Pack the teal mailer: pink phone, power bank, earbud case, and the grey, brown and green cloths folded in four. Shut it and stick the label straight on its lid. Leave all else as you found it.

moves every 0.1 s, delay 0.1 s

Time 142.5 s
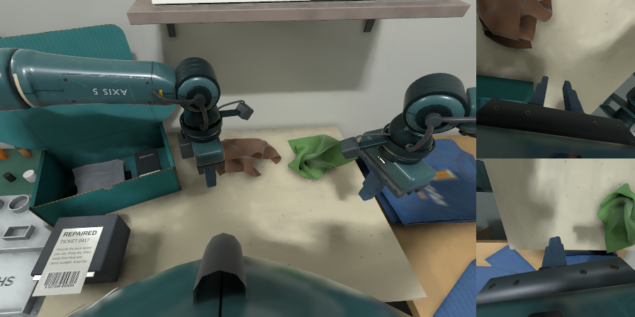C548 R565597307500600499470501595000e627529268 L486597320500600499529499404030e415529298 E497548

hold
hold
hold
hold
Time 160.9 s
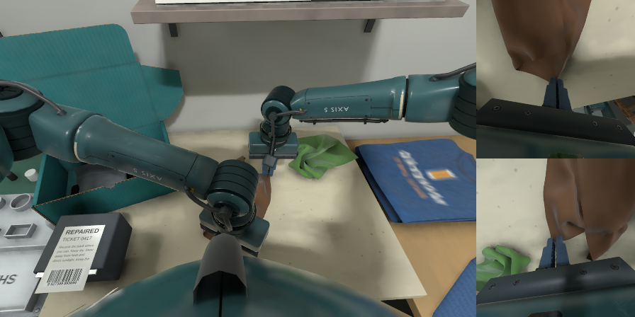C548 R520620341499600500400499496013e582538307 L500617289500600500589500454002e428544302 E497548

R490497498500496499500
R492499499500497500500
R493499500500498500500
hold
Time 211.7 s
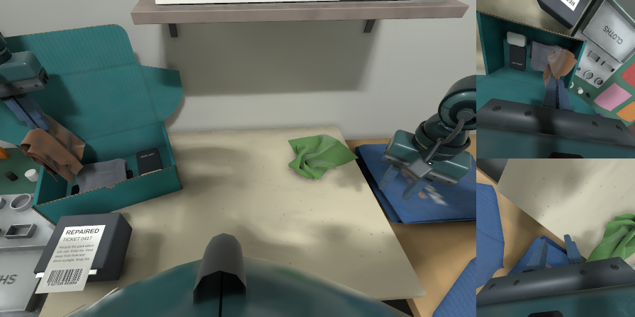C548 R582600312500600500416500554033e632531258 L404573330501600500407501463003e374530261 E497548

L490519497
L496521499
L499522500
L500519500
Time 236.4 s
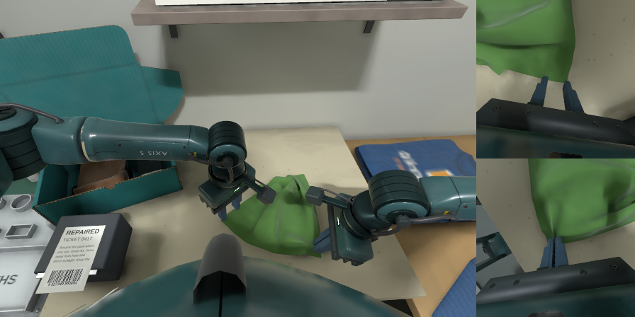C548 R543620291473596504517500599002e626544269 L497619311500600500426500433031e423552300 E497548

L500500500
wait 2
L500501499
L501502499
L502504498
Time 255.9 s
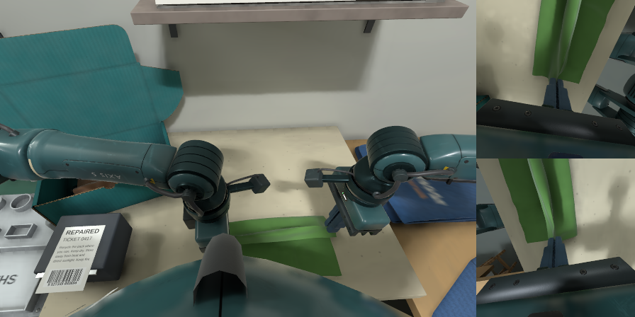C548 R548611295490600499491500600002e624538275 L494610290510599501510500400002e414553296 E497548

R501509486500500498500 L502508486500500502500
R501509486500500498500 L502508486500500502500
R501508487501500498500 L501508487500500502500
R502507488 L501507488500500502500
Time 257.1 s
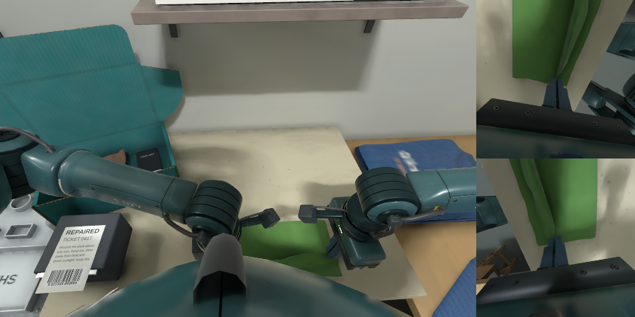C548 R549620287498600500491500600002e621542277 L495619282502600500510499400002e420558297 E497548

R499506503 L500505504500500502500
R499504503501500499500 L500504503
R500503503501500499500 L500504502
hold
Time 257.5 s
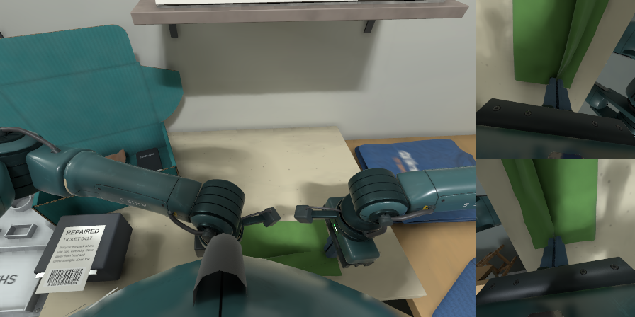C548 R549622289500600500491500600002e620543279 L495621283500600500510500400002e421559297 E497548

hold
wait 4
R500501500
L500501500
R500502500
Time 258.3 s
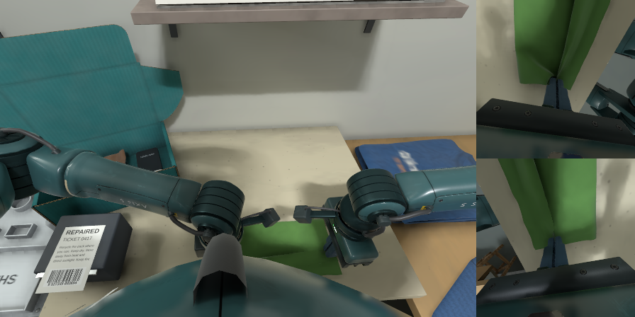C548 R549622289500600501491499600002e620543280 L495621283500600500510500400002e421559297 E497548

hold
R500501500500500500510 L500501500500500501510
R500502499500500500506 L500500499500500501506
R500501498500500500506 L500500499500500500504
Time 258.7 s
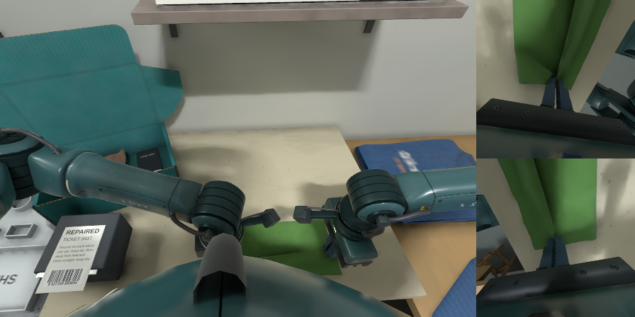C548 R549622289500600501491499600005e620543280 L495621283499600500510500400006e421559297 E497548

R500500497 L500500499
R500500497499500500505 L500501498500500500504
R501500497
R501500498500500500504 L500501498500500500503
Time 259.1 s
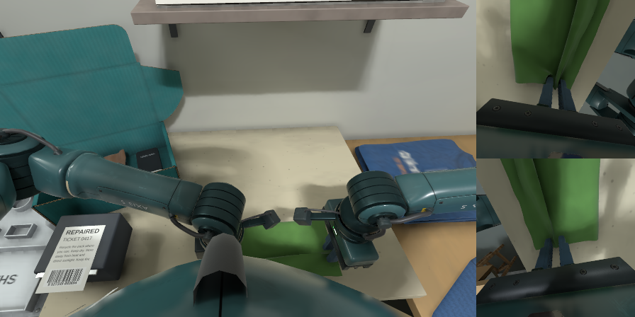C548 R549622288500600500491500600013e620543279 L495621282500600500510500400012e421559297 E497548

R500501498 L500501498
R500501498500500500504 L500501498500500500503
R500501497 L500501498
R501501497500500500505 L501502498500500500504
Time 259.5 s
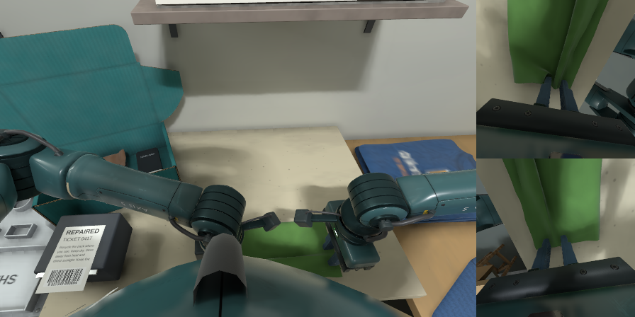C548 R549622287500600500491500600021e620544279 L495622282500600500510500400018e422560297 E497548

R500501497 L501502498
R500502497500500500504 L500501498500500500503
R500501497 L500501497
R501501497
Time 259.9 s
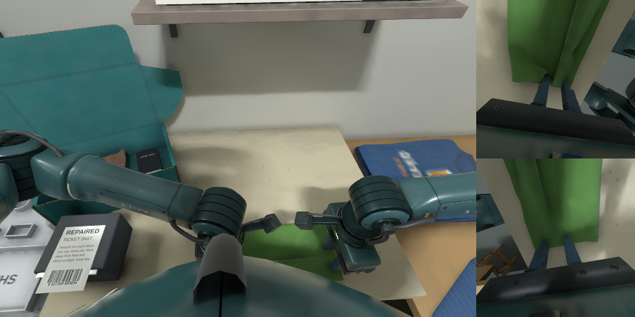C548 R549622286500600500490500600029e620544279 L495622281500600500510500400024e422560297 E497548

hold
hold
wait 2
R500497500 L500497500
R500491500 L500491500
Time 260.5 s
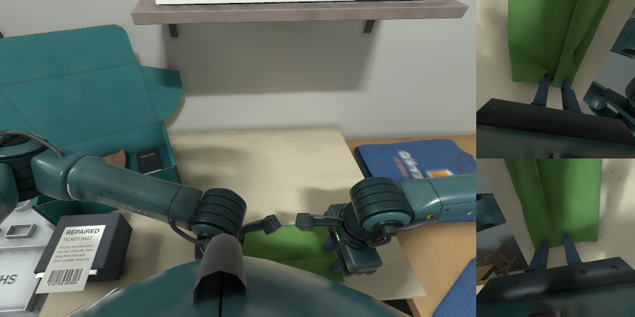C548 R549622285500600500490500600030e620544278 L495621280500600500510500400025e422560297 E497548

R501485501500499500500 L501485500500501500500
R502481501500497500500 L501482500500503500526
R505482503500496500500 L503483501500507500500
R508485505500494500500 L505486502500511500500
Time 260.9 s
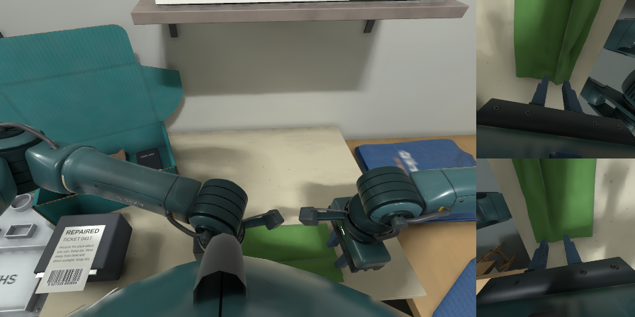C548 R550615286500600500487500599030e622541276 L496615281500600500505500400037e422556298 E497548

R511489507499493500500 L507489502500514500500
R513491508499492500500 L507491502500516500500
R514491508500492500500 L507493502500517500500
R514491508500491500500 L508493502500518500500
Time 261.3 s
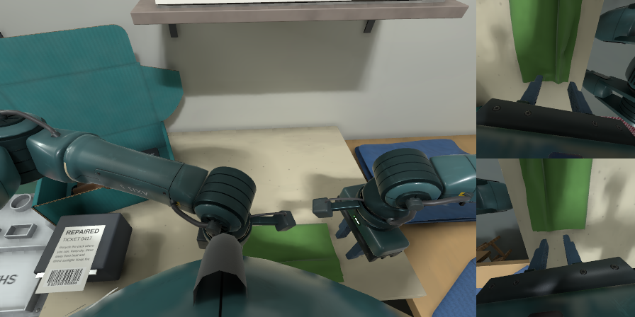C548 R555610289500600500476500597030e626538271 L498611281500600500483500401051e425553300 E497548

R514491508500491500500 L508493502500518500500
R514492508500492500500 L508493502500518500500
R513492508500492500500 L508493502500517500500
R513492508500491500500 L508493502500517500500
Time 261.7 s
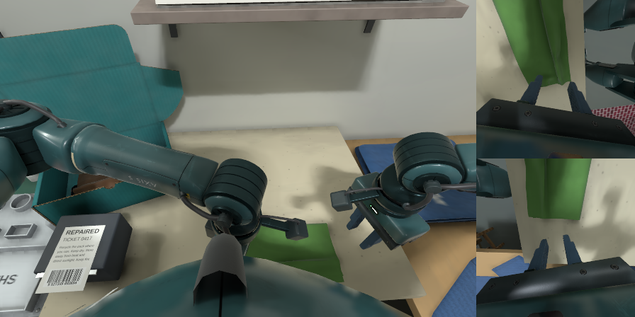C548 R561607292500600500464500593030e629536264 L502608282500600500458500409051e429550302 E497548

R513492509500491500500 L508494503499517500500
R512493508500491500504 L509496503499518500500
R511494507500490500500 L510497504500518500500
R511495508500490499500 L510499504500517500500
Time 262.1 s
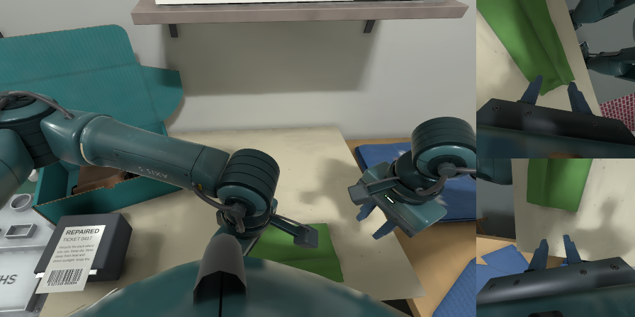C548 R566604296500600500452500588034e631535260 L505606284500600500436500423051e433547303 E497548

R510496508500490499500 L511501504500517500500
R508497507500489500500 L512502504500517500500
R507497507500489500500 L513502505500518500500
R508497507500489500500 L513502505500517500500
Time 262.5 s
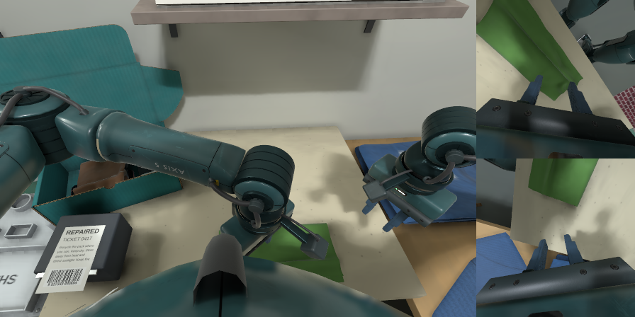C548 R570602299500600500439500579034e632535258 L510606285500600500419500441051e437547303 E497548

R508497507500489500500 L513503505500517500500
R508497507500489500500 L513503505500517500500
R508497507500489500500 L513503505500518500500
R508497507500489500500 L512503505500518500500
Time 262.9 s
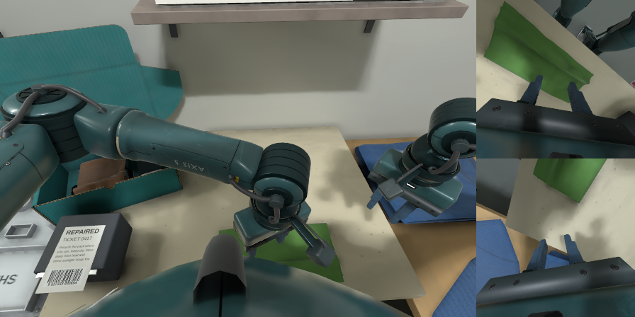C548 R573601302500600500427500568034e632535257 L516607287500600500407500463051e442546304 E497548

R507497507500489500500 L513503505500517500500
R507497507500489500500 L512502505500517500500
R506498506500491500500 L510502504500514500500
R505499504500494500500 L507502503500510500500
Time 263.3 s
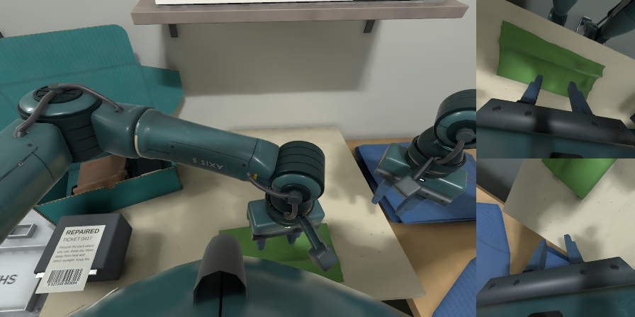C548 R576600304500600500417500556034e632535256 L521609289500600500401500486051e447546303 E497548

R503499502500497500500 L504501501500505500500
L502500501
hold
hold
L500504499
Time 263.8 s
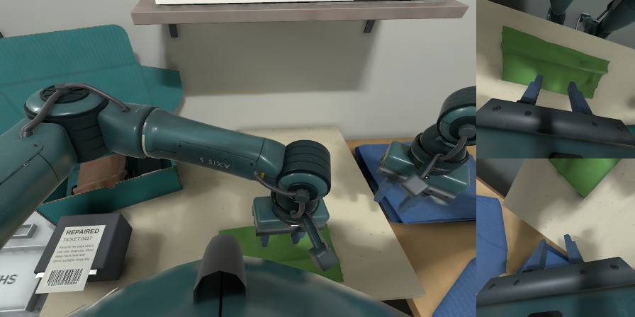C548 R577600305500600500416500554034e632535256 L522609290500600500400500491051e448546303 E497548

L501508499500501499500
L502514498
L502517499500502500500
L502518498
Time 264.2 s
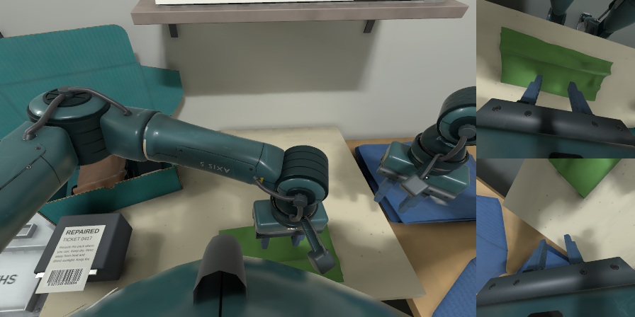C548 R577600305500600500416500554034e632535256 L522613289500600500400500492051e449548303 E497548

L502515499
L501513499
L500510499
L500508500
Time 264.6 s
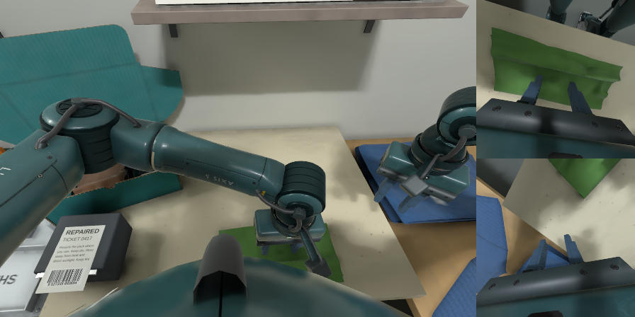C548 R577600305500600500416500554034e632535256 L523619289500600500400500493051e450551302 E497548

L500505501
L500503500
L500501500
hold
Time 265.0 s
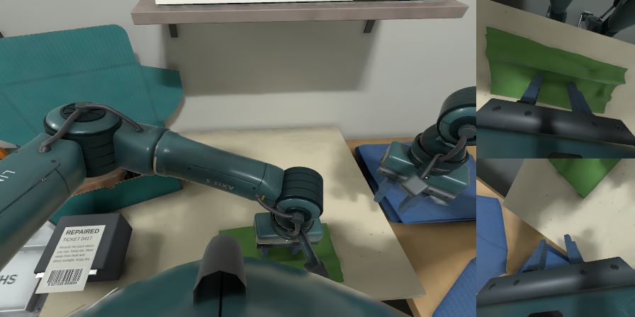C548 R577600305500600500416500554034e632535256 L523621289500600500400500493051e450552302 E497548

hold
L500500500
L500502500
L500503500
L500503500
L500503500
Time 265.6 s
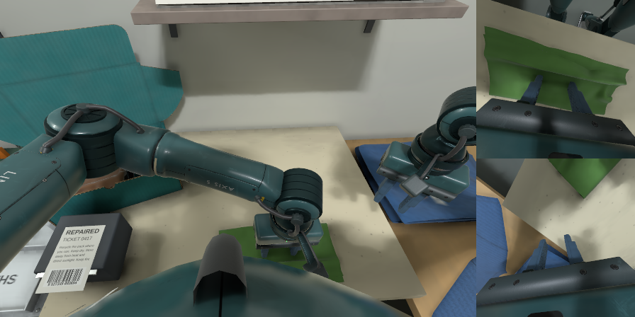C548 R577600305500600500416500554034e632535256 L523622289500600500400500493051e450552302 E497548

L500504500
L500504500500500500493
hold
L499503500
hold
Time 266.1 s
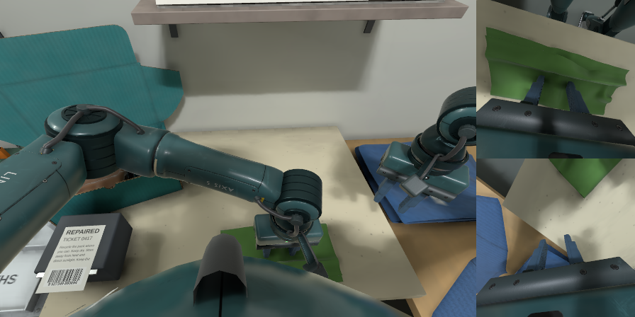C548 R577600305500600500416500554034e632535256 L523622289501600500400501493044e450553302 E497548

L499503500500500500493
hold
hold
hold
